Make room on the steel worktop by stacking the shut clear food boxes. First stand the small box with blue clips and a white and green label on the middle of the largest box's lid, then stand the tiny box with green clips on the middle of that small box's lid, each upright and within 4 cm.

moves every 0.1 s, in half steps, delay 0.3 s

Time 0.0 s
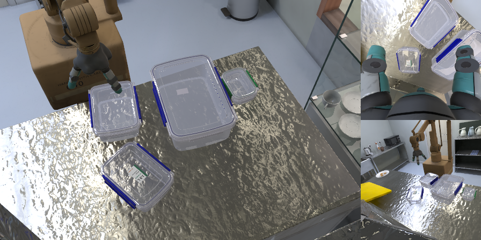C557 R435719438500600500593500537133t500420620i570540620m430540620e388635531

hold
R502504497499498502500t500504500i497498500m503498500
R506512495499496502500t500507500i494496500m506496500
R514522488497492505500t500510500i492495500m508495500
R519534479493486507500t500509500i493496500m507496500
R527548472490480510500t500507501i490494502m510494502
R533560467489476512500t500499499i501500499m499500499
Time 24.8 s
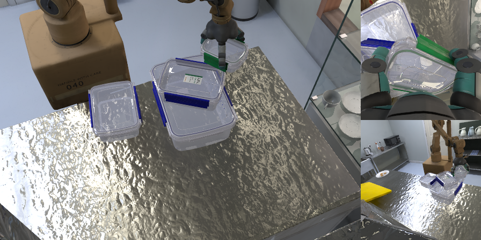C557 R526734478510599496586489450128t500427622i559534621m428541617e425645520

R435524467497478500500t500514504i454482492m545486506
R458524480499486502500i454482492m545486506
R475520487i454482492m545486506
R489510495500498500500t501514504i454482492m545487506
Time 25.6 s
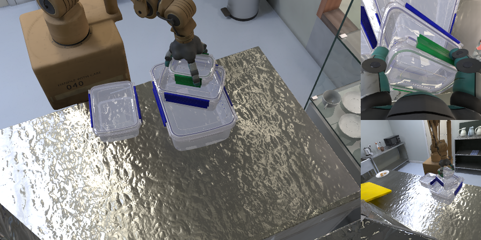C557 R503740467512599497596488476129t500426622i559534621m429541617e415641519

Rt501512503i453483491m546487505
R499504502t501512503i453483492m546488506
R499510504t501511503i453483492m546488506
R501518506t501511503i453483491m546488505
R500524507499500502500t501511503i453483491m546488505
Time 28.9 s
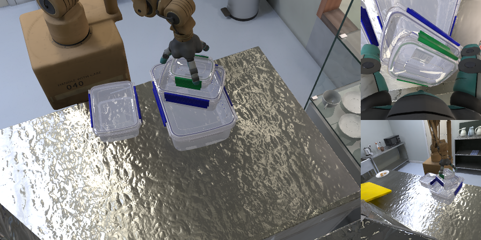C557 R501736469511599497596488476133t500413615i576544616m425543615e410639522

R440448536
R451466532
R464480524
R478488514
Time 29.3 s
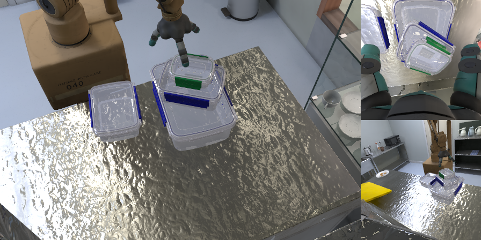C557 R491721476511599497596488476133t500413615i576544616m424544615e395635531

hold
hold
hold
hold
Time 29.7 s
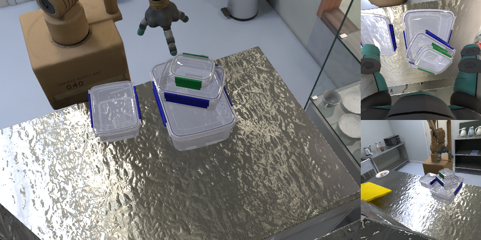C557 R485717480511599496596488476133t500413615i576544616m425544615e389634535

hold
hold
hold
hold
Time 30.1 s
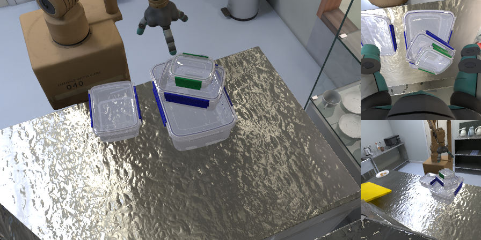C557 R484717480511599497596488476133t500413615i576544616m425544615e389634535

hold
hold
hold
hold
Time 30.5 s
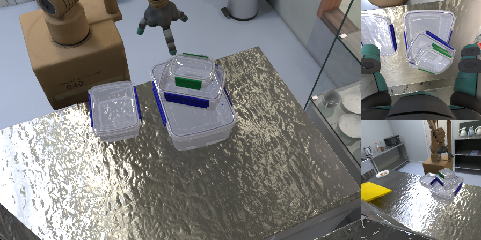C557 R484717480511599497596488476133t500413615i576544616m425544615e389634535

hold
hold
hold
hold
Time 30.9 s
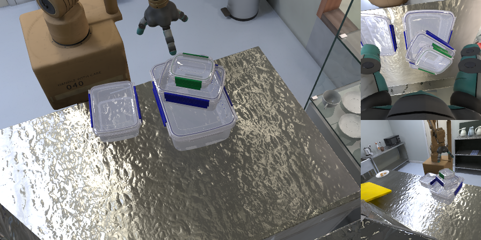C557 R484717480511599497596488476133t500413615i576544616m425544615e389634535

done
